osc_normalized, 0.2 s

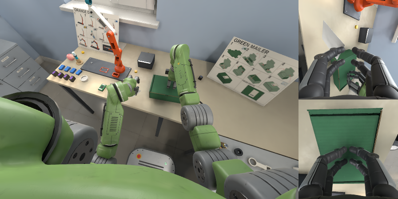R 582 -16 96, 0 0 -100, -100 -4 0, 4, tips 18 -10 146, 18 10 147, -18 10 146, -18 -10 147. L 479 196 170, 71 2 -71, 71 2 71, 17, tips 18 16 147, 18 -16 147, -18 -16 146, -18 16 146. Base. Camera 98 17 723, 48 12 -87, 24 -97 0

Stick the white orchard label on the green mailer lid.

[-0.164, -0.006, 0.004, 0.000, 0.000, 0.000, 0.94, 0.000, 0.000, 0.000, 0.000, 0.000, 0.000, 0.000, 0.000, 0.000, 0.000, 0.000, 0.000, 0.000, 0.000, 0.000, 0.000, 0.000, 0.000, 0.74, 0.000, 0.000, 0.000, 0.000, 0.000, 0.000, 0.000, 0.000, 0.000, 0.000, 0.000, 0.000, 0.000, 0.000, 0.000]
